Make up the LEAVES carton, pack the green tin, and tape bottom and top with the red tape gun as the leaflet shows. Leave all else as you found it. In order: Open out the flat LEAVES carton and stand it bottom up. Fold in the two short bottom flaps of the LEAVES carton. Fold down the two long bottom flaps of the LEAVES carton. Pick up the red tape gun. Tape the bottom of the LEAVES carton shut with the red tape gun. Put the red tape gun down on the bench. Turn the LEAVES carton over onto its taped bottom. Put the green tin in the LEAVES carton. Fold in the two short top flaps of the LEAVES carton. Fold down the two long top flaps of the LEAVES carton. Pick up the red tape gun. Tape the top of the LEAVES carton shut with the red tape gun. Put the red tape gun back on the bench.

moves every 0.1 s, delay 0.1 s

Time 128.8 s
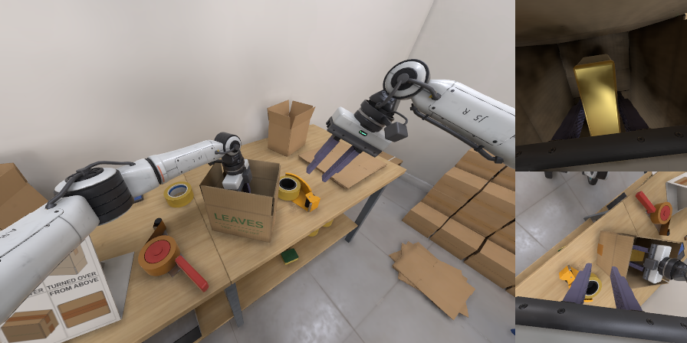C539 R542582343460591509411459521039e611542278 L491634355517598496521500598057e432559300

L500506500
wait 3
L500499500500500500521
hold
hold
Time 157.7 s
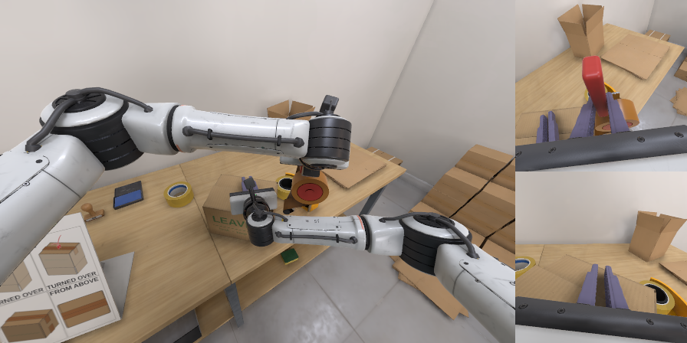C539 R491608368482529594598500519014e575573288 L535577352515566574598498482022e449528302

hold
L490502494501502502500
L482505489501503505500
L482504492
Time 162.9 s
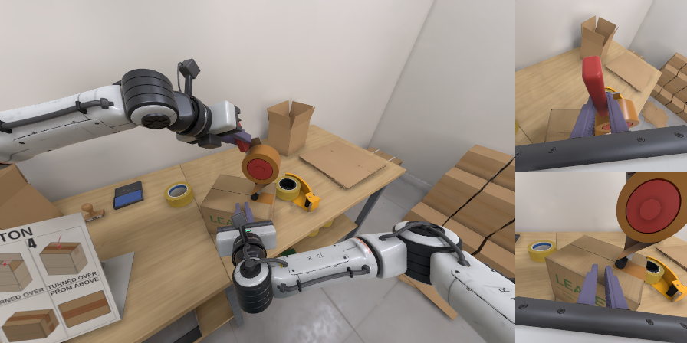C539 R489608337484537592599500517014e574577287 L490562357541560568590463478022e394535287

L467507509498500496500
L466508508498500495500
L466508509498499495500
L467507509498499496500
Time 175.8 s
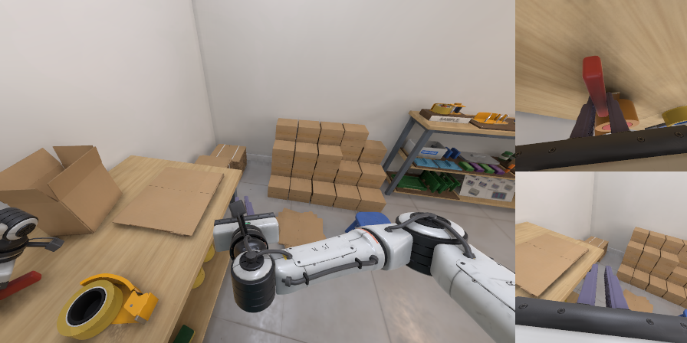C539 R489599334484539591599500517014e574573288 L322644280450577459563499422022e367550246

L501505500
L501503500
L501500500499500501500
hold
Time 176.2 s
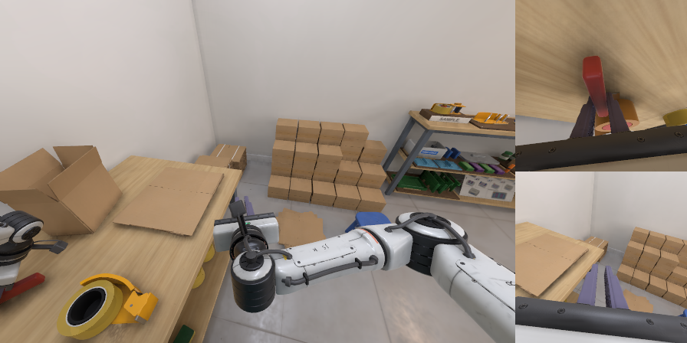C539 R489599334484539591599500517014e574573288 L322646280449576459563500422022e368551248

L500499500
L500500500500500501538
hold
hold
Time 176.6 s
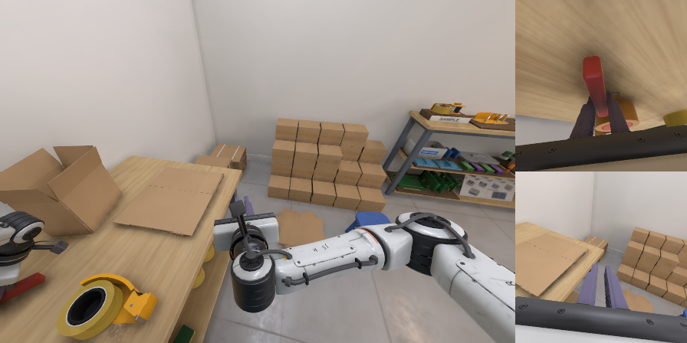C539 R489599334484539591599500517014e574573288 L322646280449576459563501422022e368551248

hold
hold
L500500500
L500499500501500499500
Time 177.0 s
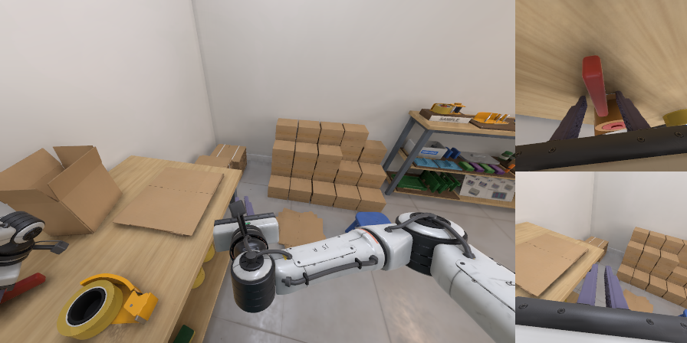C539 R489599334484539591599500517014e574573288 L322646280449575459563500422060e368551248

L500496500505500493500
L501493501509500488500
L502492501511500486500
L502492502512500485500
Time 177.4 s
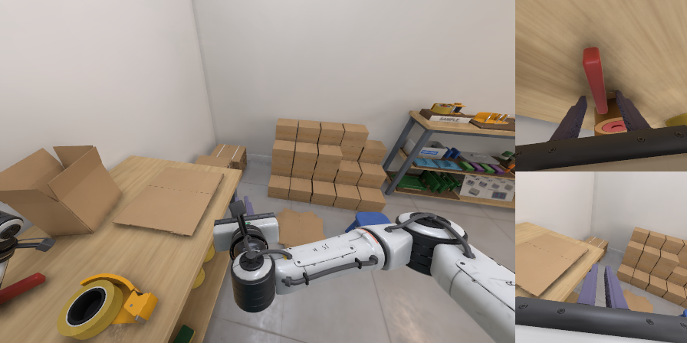C539 R489599334484539591599500517014e574573288 L322644281458584466563500422060e366548243

L502491502512500485500
L502490502512500485500
L502490501512500485500
L502490502512499485500
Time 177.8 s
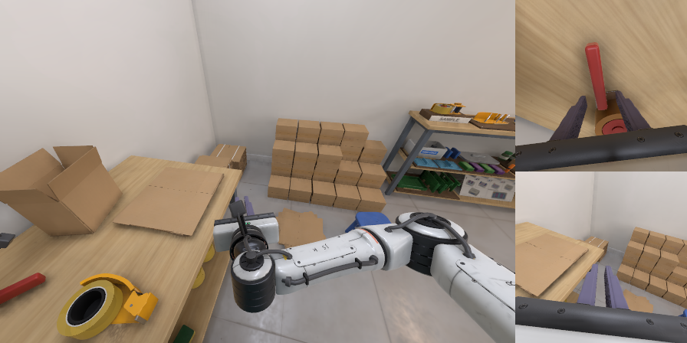C539 R489599334484539591599500517014e574573288 L323640281479596483563500422060e364543232

L502489502511499485500
L502490502511500487500
L501494501507500492500
hold
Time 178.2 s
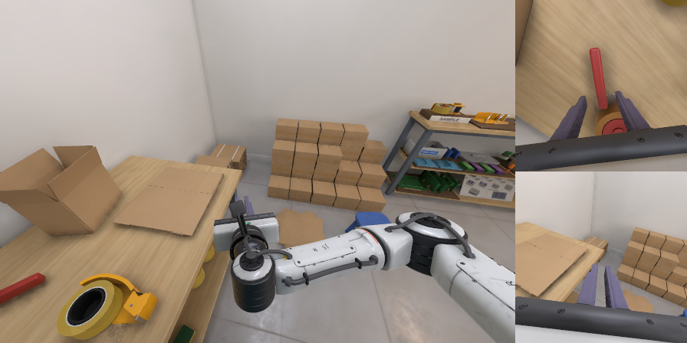C539 R489599334484539591599500517014e574573288 L324635282499600500563501423060e364540225

hold
hold
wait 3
L500501499
hold
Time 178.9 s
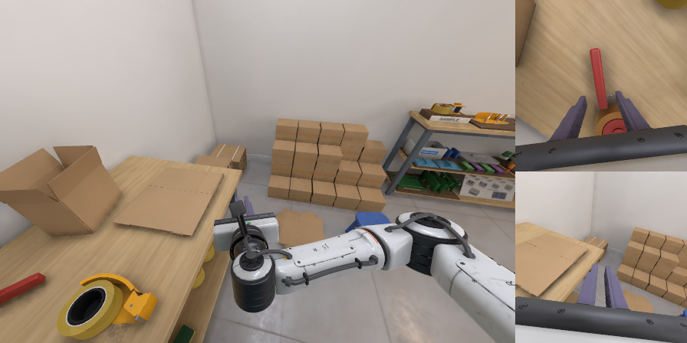C539 R489599334484539591599500517014e574573288 L324635282500600500563500423060e364540224

hold
hold
L500515500
L500530500
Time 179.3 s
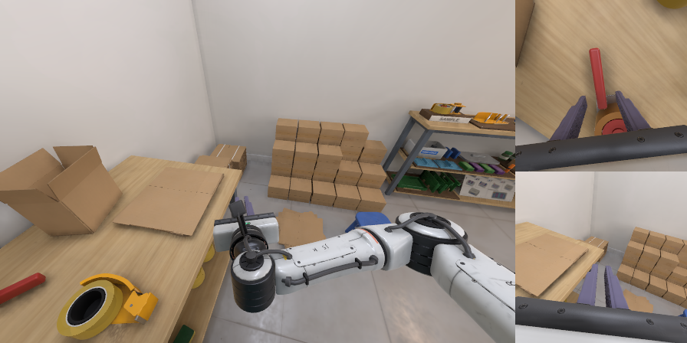C539 R489599334484539591599500517014e574573288 L324636282500600500563500423060e364540224

L500531500
L499522499
L500511499
hold
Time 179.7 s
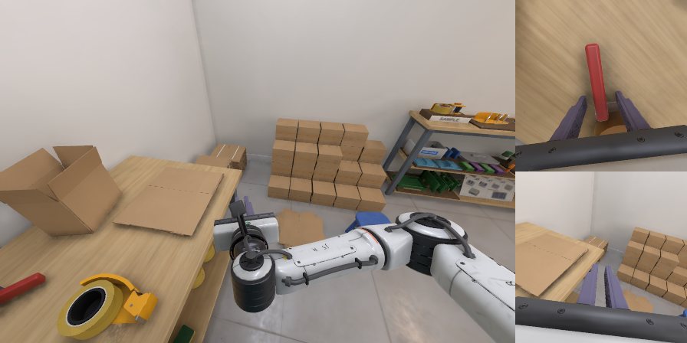C539 R489599334484539591599500517014e574573288 L324648282500600500563500423060e364543230

hold
L499500500500500500460
L499500500500500500460
L500500499500500500460
hold
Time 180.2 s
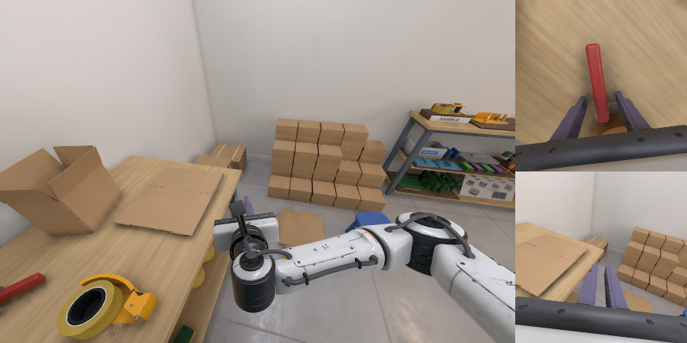C539 R489599334484539591599500517014e574573288 L324648282500600500563500423060e364543230

hold
L500500500500500500462
hold
hold
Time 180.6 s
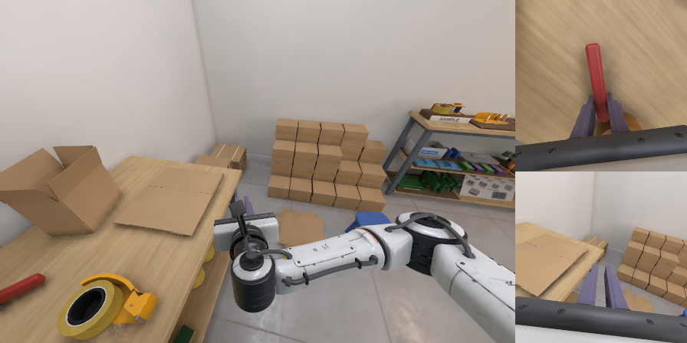C539 R489599334484539591599500517014e574573288 L324648282500600500563500423022e364543230

hold
hold
hold
hold
L500492501500499500500
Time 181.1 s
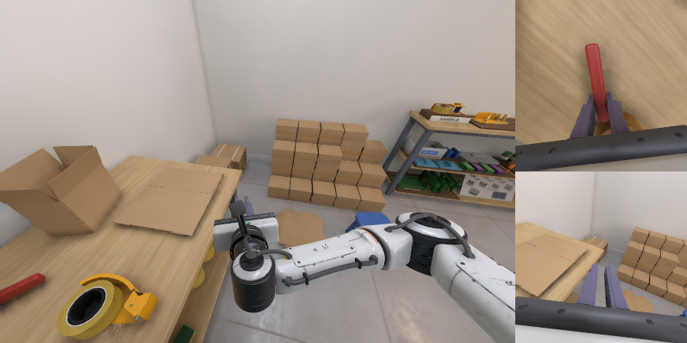C539 R489599334484539591599500517014e574573288 L324648282500600500563500423022e364543230

L499484504500496500500
L496486510499487500500
L495493517499479500500
L493499521499476501500
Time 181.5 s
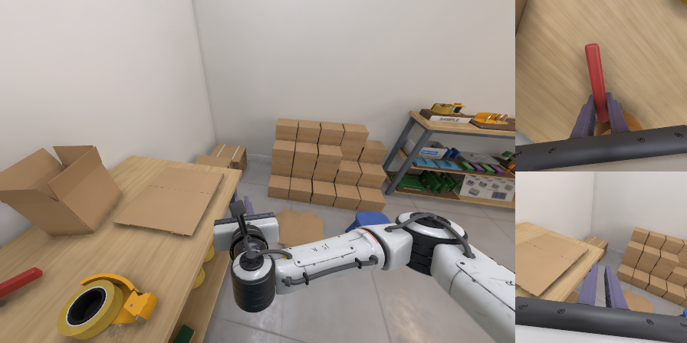C539 R489599335484539591599500517014e574573288 L323644284501600500570500429022e364543231

L492500520499475501500
L494499519499476501500
L494499519499477502500
L494502516499481502500
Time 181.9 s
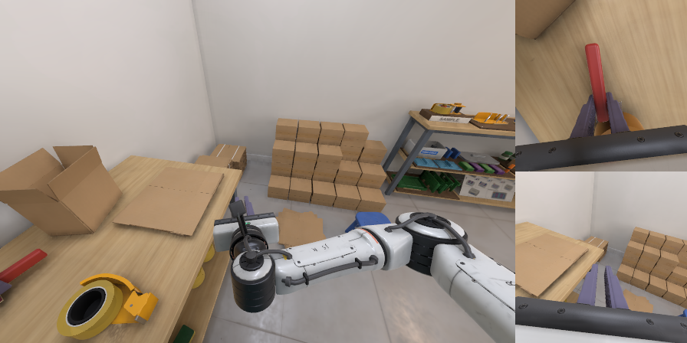C539 R489599334484539591599500517014e574573288 L321644293501600500592499460022e365547240

L496505511499487501500
L498508505499493500500
L499509501
L500505499
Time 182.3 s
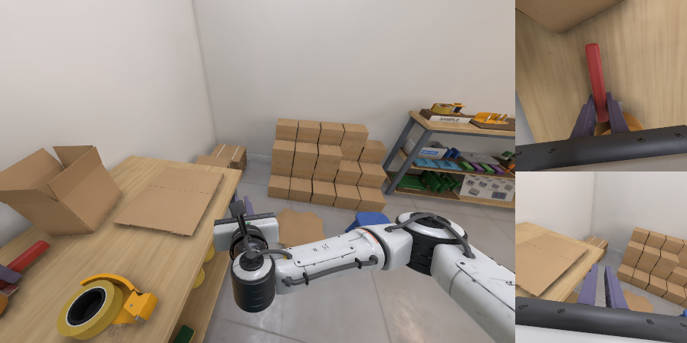C539 R489599334484539591599500517014e574573288 L319647298500600500598500481022e368552249

hold
hold
hold
L500501500500500500538
hold
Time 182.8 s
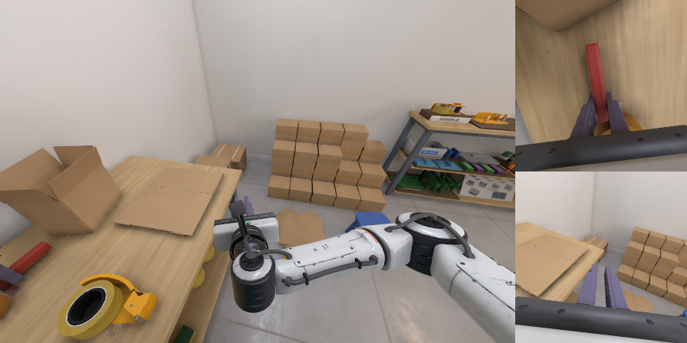C539 R489599334484539591599500517014e574573288 L319648298500600500598500480022e368552249

hold
hold
hold
hold
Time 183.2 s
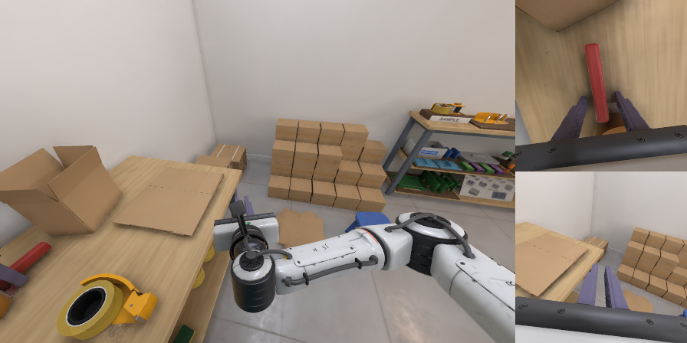C539 R489599334484539591599500517014e574573288 L319648298500600500598500481060e368552249

R500500500500500500540 L500496500
R500500500500500500540 L500478500
R500500500500500500540 L501459500500500500520
R500500500500500500540 L505452498
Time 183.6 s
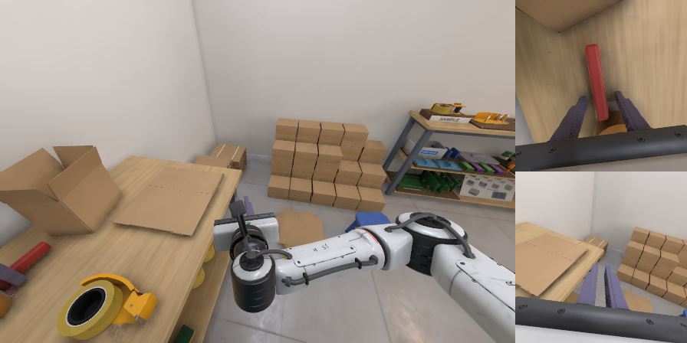C539 R489599334484539591599500517014e574573288 L319642298500600500598500480060e366547244

R500500500500500500540 L511455495
R500500500500500500529 L523461490
L534465486
Re501500500 L539467484e498495460
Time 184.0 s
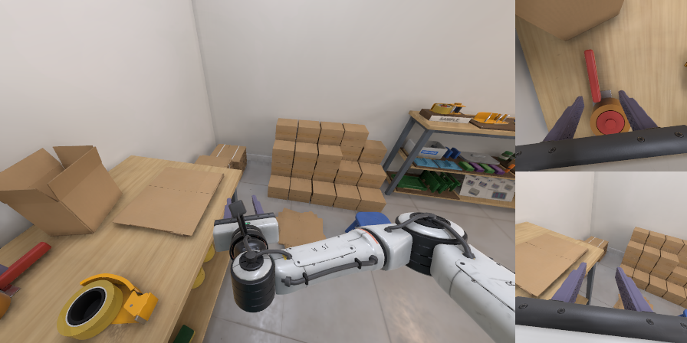C539 R489599335484539591599500517060e574573288 L324625296499600500598501480080e364542233

L540468484
L540469485
L537471485
L523482490
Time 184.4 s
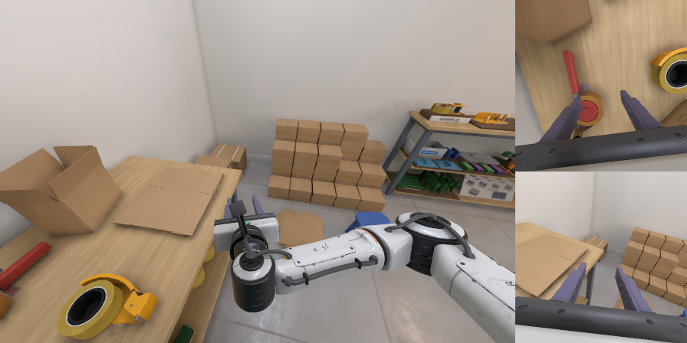C539 R489599335484539591599500517060e574573288 L341610289499600501598501481080e364540217

L508494497
hold
L501501500
hold
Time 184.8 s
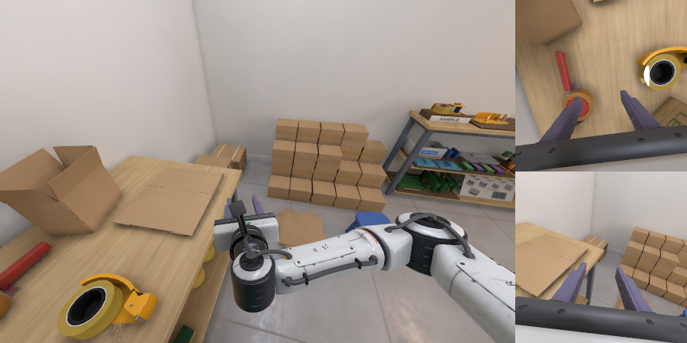C539 R489599335484539591599500517060e574573288 L347605287499600500598501481080e365540213

hold
hold
hold
hold
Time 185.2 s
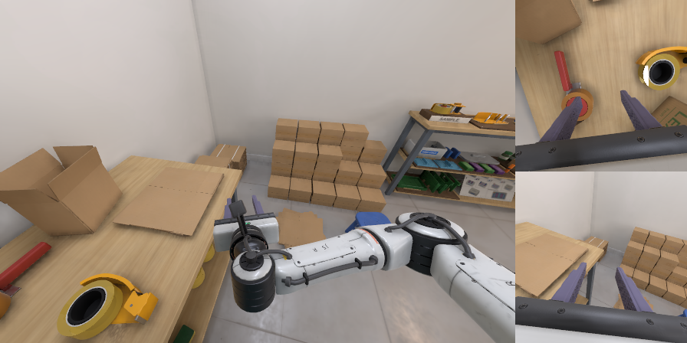C539 R489599335484539591599500517060e574573288 L347605286500600500598500481080e365540213

hold
hold
hold
hold
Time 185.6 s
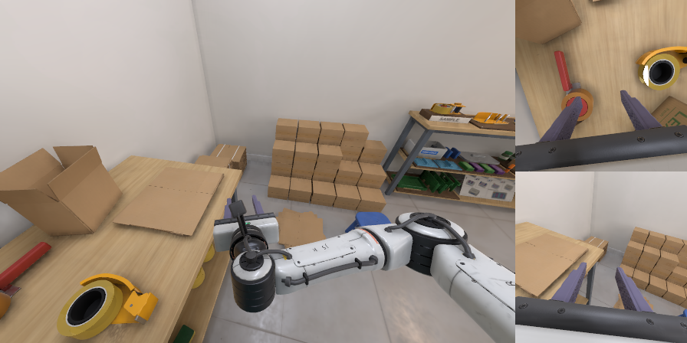C539 R489599335484539591599500517060e574573288 L347605286500600500598500480080e365540213

done
